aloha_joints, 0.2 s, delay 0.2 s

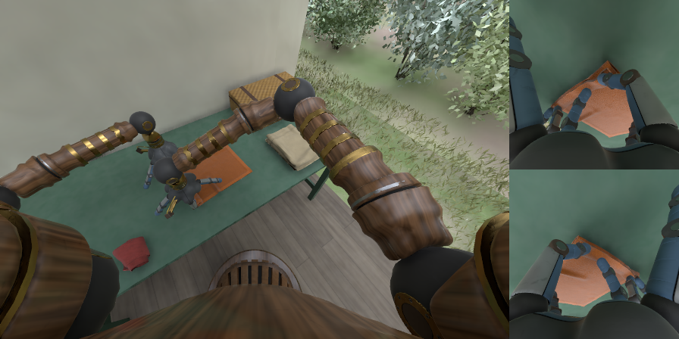R joints -13 90 -112 101 74 -68 86, 427 291 846, 14 9 -99, 82 54 17, 25, tips 0 -22 179, 143 0 160, 0 22 179, -145 0 158. L joints 73 75 -100 109 81 -87 -102, 560 388 847, -13 -11 -99, 76 63 -17, 25, tips 0 23 179, 144 0 159, 0 -22 179, -145 0 159. Torso joints 320. Base. Head 0 56. Camera 107 5 1553, 55 0 -83, 1 -100 0
[1.272, 1.309, -1.754, 1.908, 1.422, -1.523, -1.789, 0.13, 0.000, 0.023, 0.179, 0.144, 0.000, 0.159, 0.000, -0.022, 0.179, -0.145, 0.000, 0.159, -0.227, 1.565, -1.951, 1.764, 1.297, -1.182, 1.499, 0.13, 0.000, -0.022, 0.179, 0.143, 0.000, 0.160, 0.000, 0.022, 0.179, -0.145, 0.000, 0.158, 0.320, 0.000, 0.000, 0.000, 0.005, 0.979]

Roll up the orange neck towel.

[1.271, 1.321, -1.735, 1.911, 1.440, -1.537, -1.788, 0.12, 0.000, 0.022, 0.179, 0.147, 0.000, 0.156, 0.000, -0.022, 0.179, -0.145, 0.000, 0.158, -0.221, 1.577, -1.935, 1.782, 1.309, -1.198, 1.502, 0.13, 0.000, -0.022, 0.179, 0.146, 0.000, 0.158, 0.000, 0.022, 0.179, -0.146, 0.000, 0.157, 0.320, 0.000, 0.000, 0.000, 0.005, 0.979]
